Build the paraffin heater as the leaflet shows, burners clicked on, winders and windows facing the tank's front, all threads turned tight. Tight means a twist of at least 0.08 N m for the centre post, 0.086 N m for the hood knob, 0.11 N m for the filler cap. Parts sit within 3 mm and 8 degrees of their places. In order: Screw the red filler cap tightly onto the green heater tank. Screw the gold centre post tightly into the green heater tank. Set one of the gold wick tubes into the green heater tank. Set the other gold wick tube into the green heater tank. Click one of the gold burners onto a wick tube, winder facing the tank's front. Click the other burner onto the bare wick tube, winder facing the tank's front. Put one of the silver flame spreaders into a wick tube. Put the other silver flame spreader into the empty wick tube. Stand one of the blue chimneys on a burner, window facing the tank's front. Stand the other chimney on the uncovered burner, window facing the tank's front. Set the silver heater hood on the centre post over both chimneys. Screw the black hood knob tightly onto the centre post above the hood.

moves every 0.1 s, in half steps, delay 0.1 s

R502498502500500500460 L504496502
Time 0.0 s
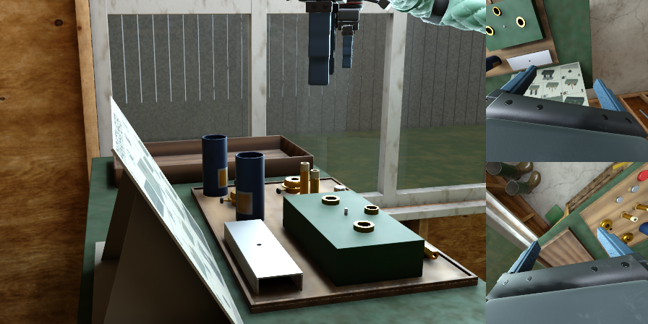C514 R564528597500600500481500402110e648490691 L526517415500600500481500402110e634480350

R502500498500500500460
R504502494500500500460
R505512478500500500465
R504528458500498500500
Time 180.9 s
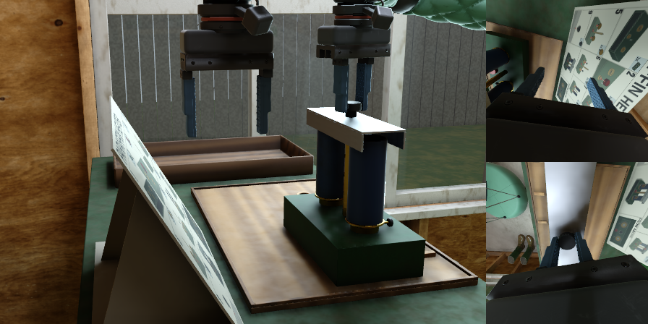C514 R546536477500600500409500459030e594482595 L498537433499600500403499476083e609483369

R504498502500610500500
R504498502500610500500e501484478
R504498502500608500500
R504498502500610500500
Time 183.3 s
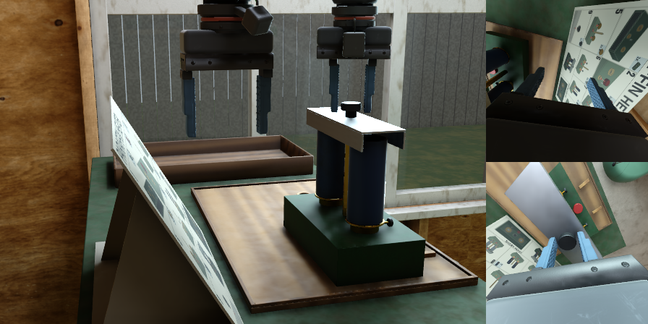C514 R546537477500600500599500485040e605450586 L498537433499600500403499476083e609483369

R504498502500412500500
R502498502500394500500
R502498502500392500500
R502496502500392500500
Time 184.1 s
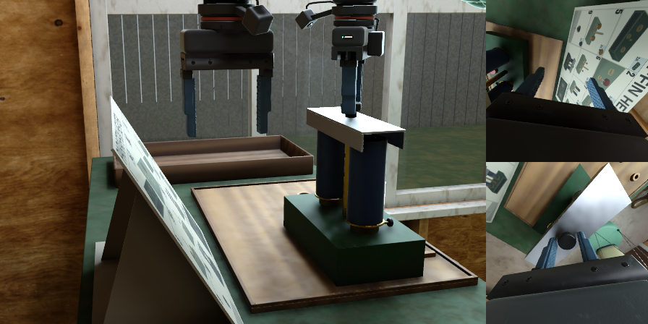C514 R546537477501600500525499597040e599464591 L498537432499600500403499476083e609483369

R502496502498392500500
R502498502500392500500
R504496502500392500500e488536489
R504496500500390500500
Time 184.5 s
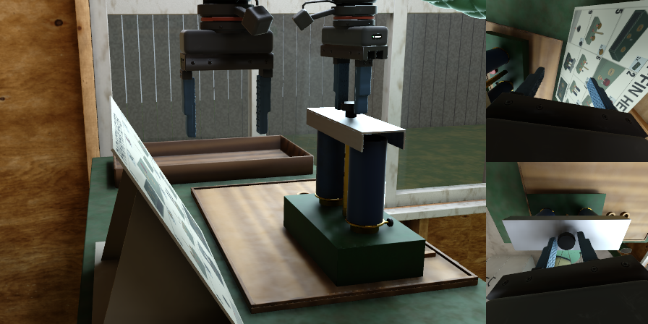C514 R546537477501600500446500584040e597472593 L498537433499600500403499476083e609483369

R504496500500390502500
R504498502500394500500
R502496502500392500500
R502498502500392500500
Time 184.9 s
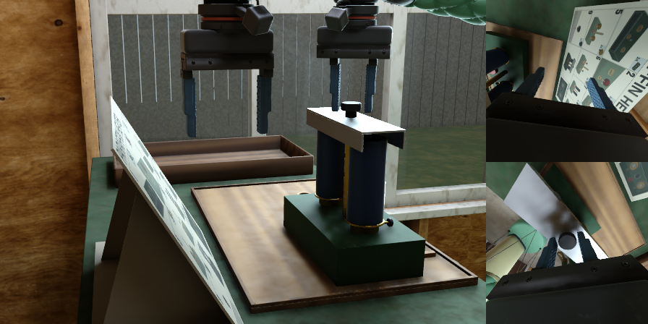C514 R546537477500600501401500517040e595478594 L498537432499600500403499476083e609483369

R504498502500390500500
R504496502500392500500
R502496502500390500500
R502498502500392500500e493526486
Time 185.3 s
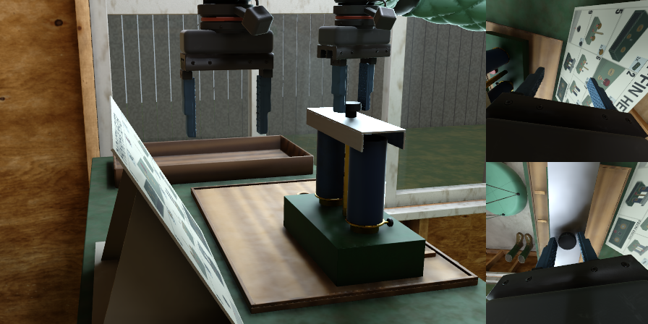C514 R546537477500600500415500448040e594483595 L498537433499600500403499476083e609483369

R502496502500392500500
R504496502500390500500
R504498502500394500500
R502496500500394500500
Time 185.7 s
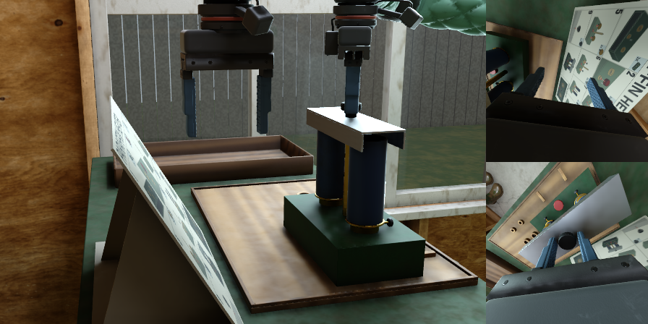C514 R546537477499600500492500400040e593487595 L498537433499600500403499476083e609483369

R502496500500396500500
R504496502500412500500
R504498502500436500500
R502496502500464500500
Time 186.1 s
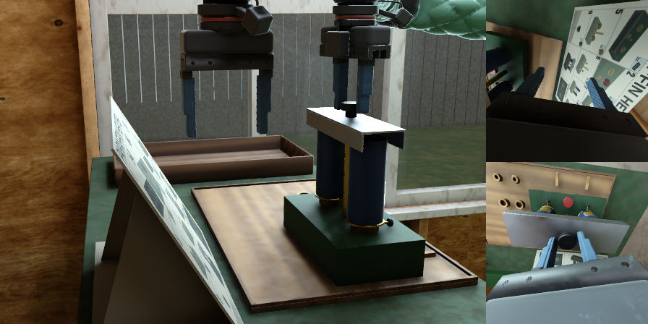C514 R546537477500600499559500419040e592490595 L498537433499600500403499476083e609483369

hold
hold
R504496500500500500480
hold
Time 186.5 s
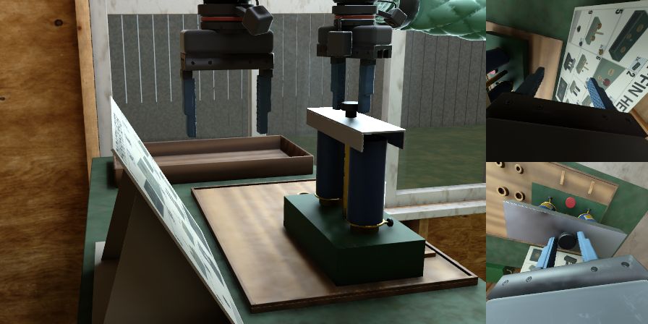C514 R546537477500600500567500426040e592491595 L498537433499600500403499476083e609483369

hold
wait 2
R504498502
hold
hold
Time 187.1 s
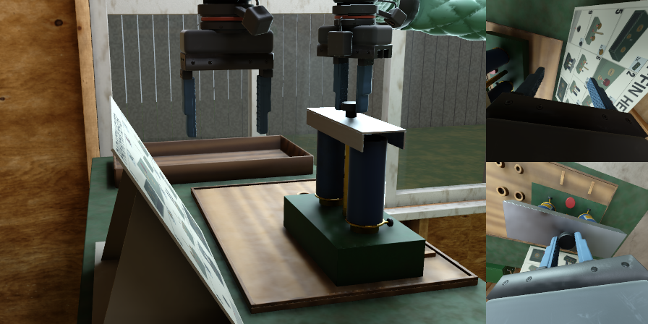C514 R546536477500600499567500426030e592491595 L498537433499600500403499476083e609483369

R504498502500546500500
R504498502500592500500
R504500502500606500500
R504500502500606500500e501486484
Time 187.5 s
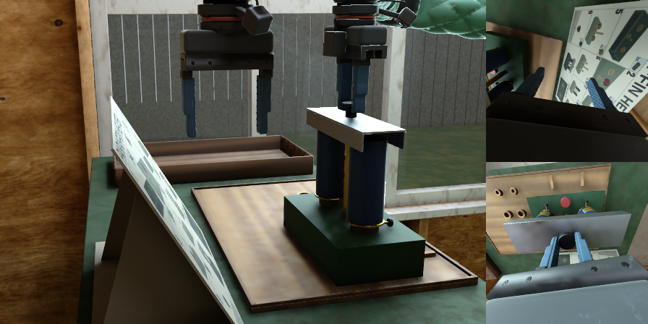C514 R546536477500600499529500404030e592490595 L498537433499600500403499476083e609483369

R504500502502608500500
R504500502502606500500
R504500502500608500500
R504500502500608500500
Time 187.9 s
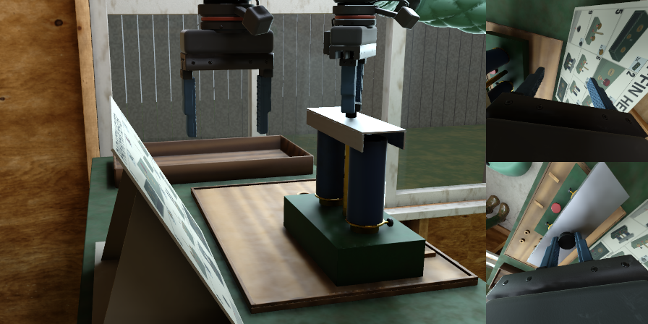C514 R546537477500600500450500413030e593485595 L498537433499600500403499476083e609483369

R504500502500610500500
R504500502500606500500
R504500502500606500500
R504500502500608500500
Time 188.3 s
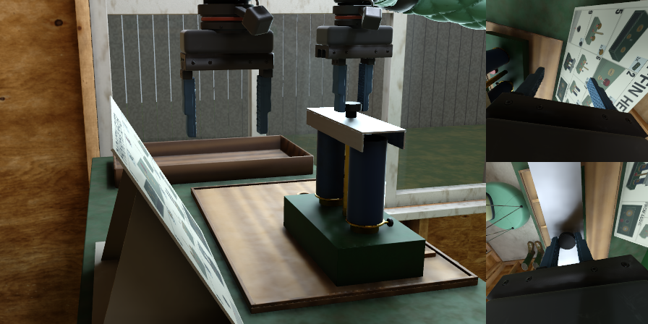C514 R546537477500600500403500478030e594481595 L498537433499600500403499476083e609483369

R504500502500608500500
R504500502500606500500e501486480
R504500502500608500500
R504500502500608500500
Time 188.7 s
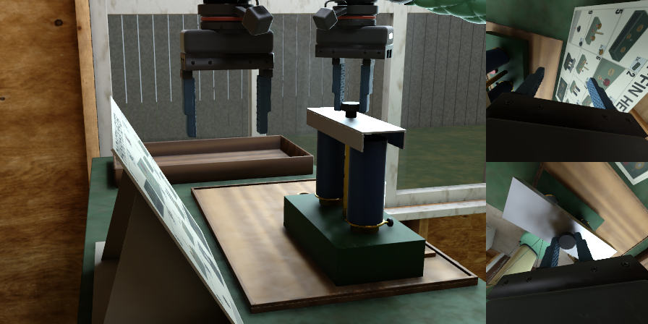C514 R546537477500600500417500556030e595476594 L498537433499600500403499476083e609483369

R502500502500608500500
R502500502500610500500
R504500502500608500500e503484478
R504500502500608500500
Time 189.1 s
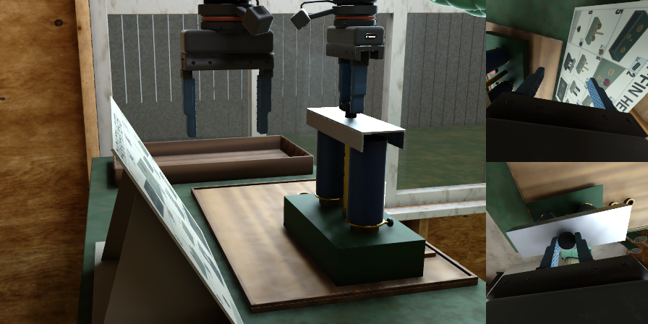C514 R546537477500600500484500599030e597471593 L498537433499600500403499476083e609483369

R502500502500608500500
R502500502500608500500
R504500502500608500500e507476474
R504500502500608500500
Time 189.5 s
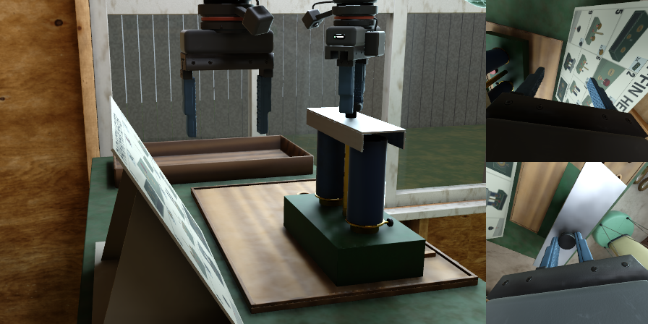C514 R546537477501600500562500578030e599464591 L498537432499600500403499476083e609483369

R502500502500606500500
R502500502500604500500
R502500502500590500500
R504500502502564502510
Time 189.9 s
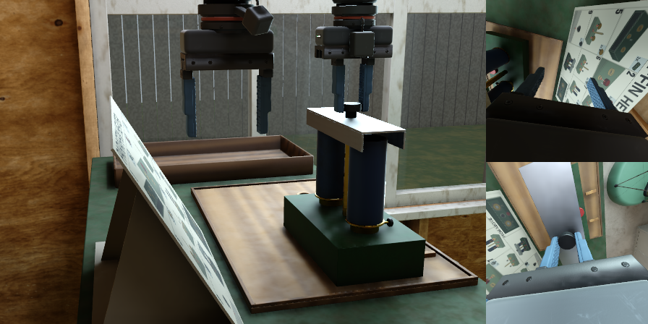C514 R546537477501600499599500512030e603455588 L498537433499600500403499476083e609483369

R504500502502536502509
R502500502500512500500
hold
R504494502500492500500
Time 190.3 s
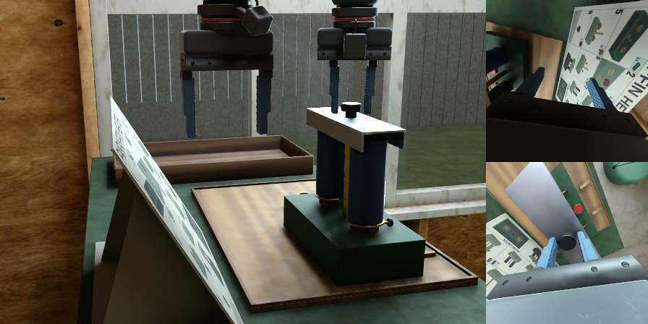C514 R545537477500600500599500488040e604452587 L498537432499600500403499476083e608483369

R504494502500456500500
R504496500500416502500
R504498502500398500500
R502498502500396500500
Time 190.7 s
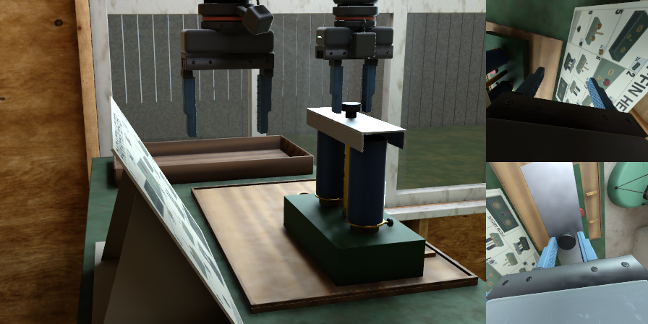C514 R546537477500600500595500531039e603455588 L498537432499600500403499476083e609483369

R502498502500396500500
R504496502500398500500
R504496502500394500500
R504498502500396500500
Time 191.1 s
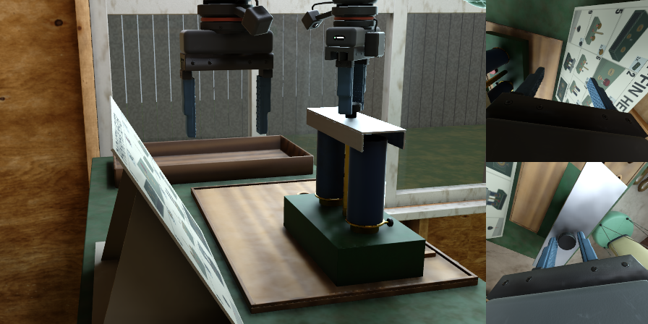C514 R546537477501600500545500589039e599464591 L498537433499600500403499476083e609483369

R502498502500394500500e486540491
R502496502500396500500
R504496500500398500500
R504496500500396500500
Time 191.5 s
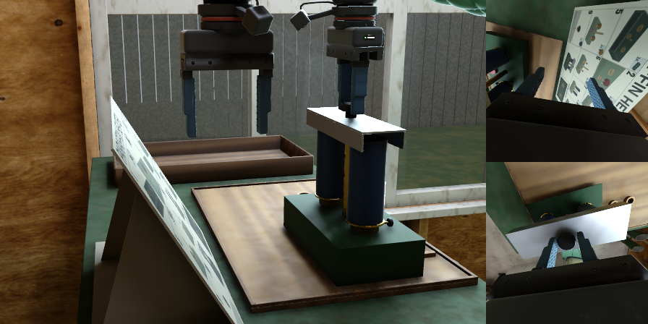C514 R546537477500600500467500594039e597470593 L498537432499600500403499476083e609483369

R502498502498396500500
R502496502498398500500
R504498502500398500500
R504496502500398500500
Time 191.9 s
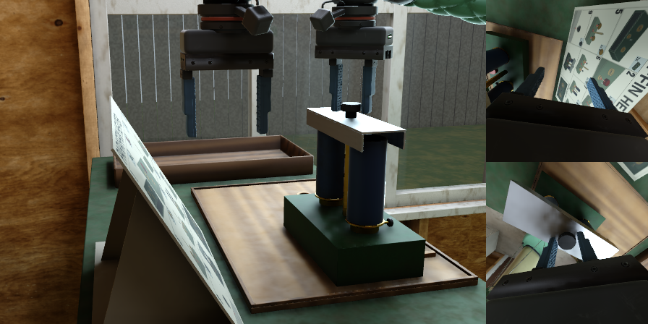C514 R546537477500600500410500543039e595477594 L498537433499600500403499476083e609483369

R504496502500394500500
R502496502500396500500
R502498502500394500500e493526486
R502498502500400500500
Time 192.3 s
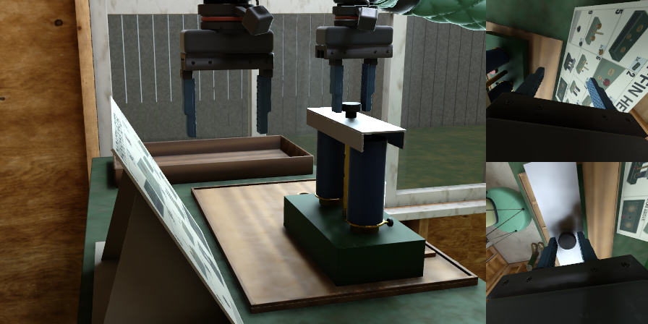C514 R546537477500600500406500465039e594482594 L498537432499600500403499476083e609483369

R502496502500416500500
R504496502500436500500
R504496500500466500500
hold
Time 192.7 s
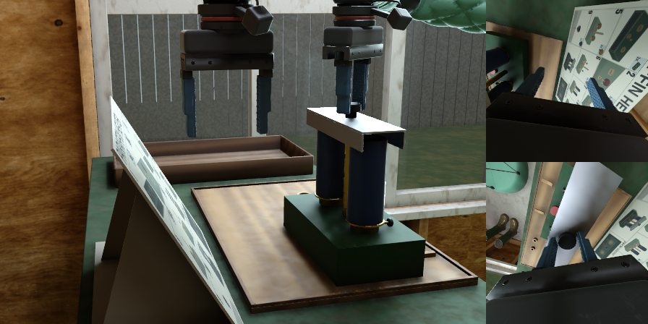C514 R546537477500600500440500420039e593485595 L498537433499600500403499476083e609483369

hold
R502496502500500500481
hold
hold
